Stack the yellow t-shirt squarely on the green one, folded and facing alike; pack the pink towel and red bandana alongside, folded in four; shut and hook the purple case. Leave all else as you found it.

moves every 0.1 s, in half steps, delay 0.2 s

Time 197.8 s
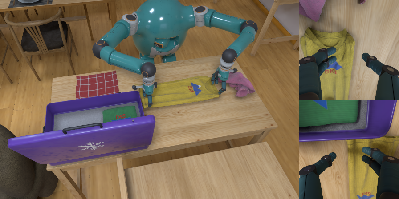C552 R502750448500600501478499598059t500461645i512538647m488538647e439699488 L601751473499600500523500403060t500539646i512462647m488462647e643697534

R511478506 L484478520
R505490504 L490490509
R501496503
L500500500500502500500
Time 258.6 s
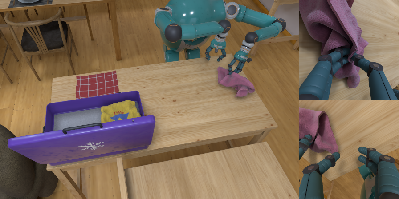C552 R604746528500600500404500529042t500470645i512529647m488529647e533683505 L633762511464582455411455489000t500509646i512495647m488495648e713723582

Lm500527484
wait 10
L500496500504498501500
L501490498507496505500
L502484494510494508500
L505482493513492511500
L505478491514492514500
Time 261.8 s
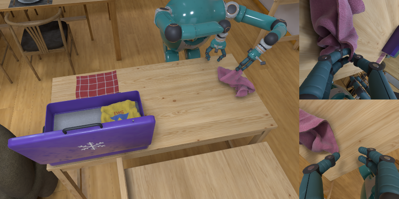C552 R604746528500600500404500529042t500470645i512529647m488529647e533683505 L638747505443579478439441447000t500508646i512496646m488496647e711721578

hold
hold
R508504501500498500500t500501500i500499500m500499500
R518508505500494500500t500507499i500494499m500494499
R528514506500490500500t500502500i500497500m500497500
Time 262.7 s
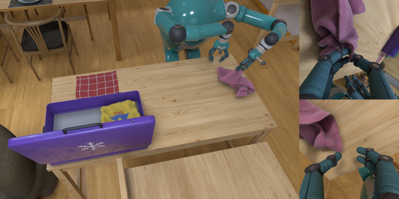C552 R610749529500600500402500521032t500475645i512525646m488524646e539685505 L639747505442579478440441446000t500508646i512496646m488496647e711721577

R534524507500480500500
R530528505498482499500
R526532506498486499500
R521536506500490500500
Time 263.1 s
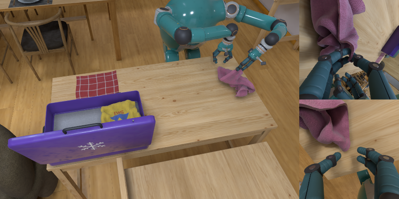C552 R618754530500600500400500508036t500473646i512526646m488526646e546689506 L639747505442579479440441446000t500508646i512496646m488496647e711721577

R518538505501492498500
R512538502500494500500
R504538500
R502534501
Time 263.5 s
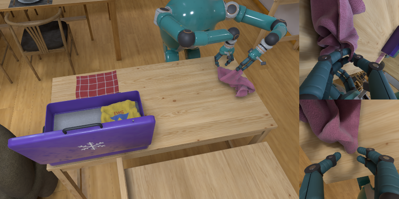C552 R622761532500600500400500500036t500472646i512527646m488526646e552694507 L639747505442579479440441446000t500508646i512496646m488496647e711721577

R500524500
R500512500
hold
hold
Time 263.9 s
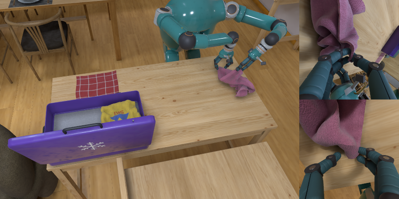C552 R622768532500600500400500499036t500472646i512527646m488526646e553698506 L639747505442579478440441446000t500508646i512496646m488496647e711721577

hold
R500502500
R500504500
R500506500
R500504500
R500504500
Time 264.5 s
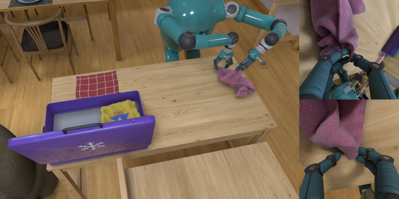C552 R622768532500600500400500499036t500472646i512527646m488526646e553698506 L639747505442579479440441446000t500508646i512496646m488496647e711721577

R500506500
R500506500
R499506502
hold
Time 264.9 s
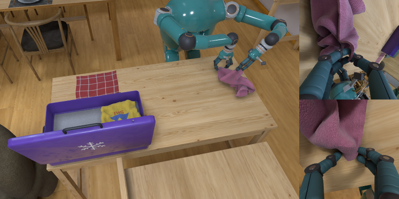C552 R622769532500600500400500499036t500473645i512527646m488526646e553699506 L639747505442579478440441446000t500508646i512496646m488496647e711721577

hold
R498504499t500499500i500500501
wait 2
Rt500504500i500496500m500496500
Ri500495500
Rt500505500i500495500m500496500
Rt500505500i500495500m500496500
Rt500505500i500495500m500496500
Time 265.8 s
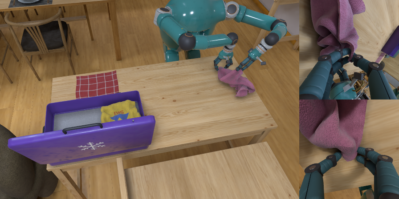C552 R622769531500600500400500499032t500474645i512524647m488523646e553699506 L639747505442579478440441446000t500508646i512496646m488496647e711721577

Rt500505500i500495500m500496500
Rt500505500i500495500m500496500
Rt500505500i500495500m500496500
R497504501t500505500i500495500m500496500
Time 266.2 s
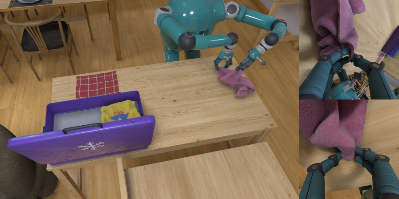C552 R623769531500600500400500499023t500478646i512518647m488519646e553699506 L639747505442579478440441446000t500508646i512496646m488496647e711721577

Rt500505500i500495500m500496500
Rt500505500i500495500m500496500
Rt500505500i500495500m500496500
Rt500506500i500495500m500495500
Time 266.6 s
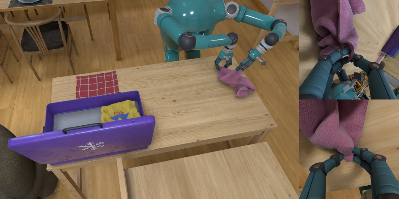C552 R622769532500600500400500499014t500482646i512513647m488515646e553699506 L639747505442579478440441446000t500508646i512496646m488496647e711721577

R498504499t500506500i500495500m500495500
Rt500506500i500495500m500495500
Rt500506500i500494500m500495500
Rt500507499i500493499m500495500
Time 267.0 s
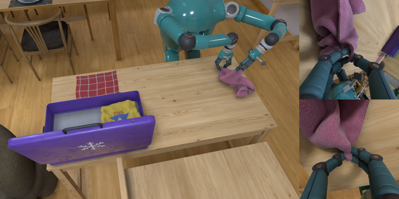C552 R623769532500600500400500499005t500487646i512508647m488510647e553699506 L639747505442579478440441446000t500508646i512496646m488496647e711721577

Rt500508499i500493499m500494500
Rt500503498i500496498m500493499
R497504501t500510496i500491496m500493497
Rt500523489i500481491m500484492
